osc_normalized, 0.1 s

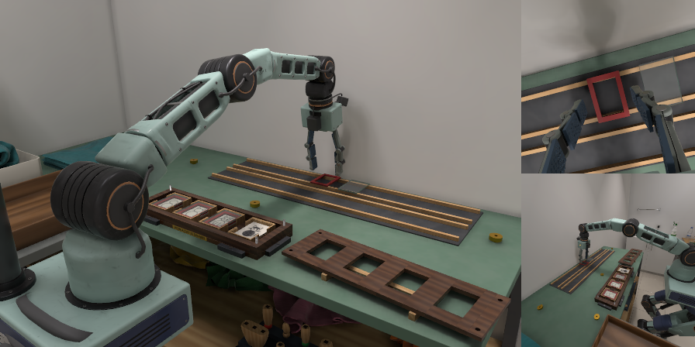R 767 40 62, 18 0 -98, 0 -100 0, 70. Base. Camera -336 -601 512, 73 58 -35, 61 -79 -3

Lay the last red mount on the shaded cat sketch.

[0.000, 0.000, 0.000, 0.000, 0.000, 0.000, -0.02, 0.000, 0.000, 0.000]
